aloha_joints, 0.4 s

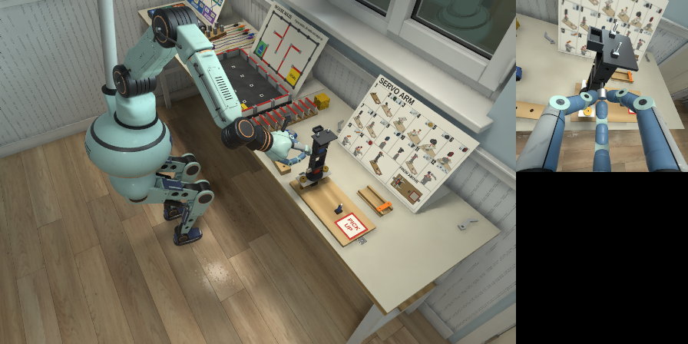R joints 73 33 91 84 58 -17, 355 -549 949, 83 -11 -55, -22 -97 -13, 9, tips 0 -15 146, 14 8 146, -6 3 143. Torso joints 145. Base. Camera -124 -1177 1734, 30 59 -75, 90 -43 2
[1.270, 0.582, 1.584, 1.462, 1.020, -0.299, 0.06, 0.000, -0.015, 0.146, 0.014, 0.008, 0.146, -0.006, 0.003, 0.143, 0.145, 0.000, 0.000, 0.000]

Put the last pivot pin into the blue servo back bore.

[1.254, 0.591, 1.531, 1.370, 1.011, -0.187, 0.00, 0.000, -0.010, 0.144, 0.009, 0.000, 0.142, -0.006, 0.003, 0.143, 0.145, 0.000, 0.000, 0.000]
